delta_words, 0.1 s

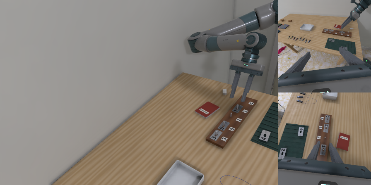R 346 651 776, -34 87 -35, -71 0 70, 40. L 614 514 436, -69 66 28, 34 -4 94, 128. Camera 1550, -10 57 82, 98 18 0

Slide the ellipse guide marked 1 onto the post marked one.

R left 9 up 44 near 10 tipaway 0 L right 0
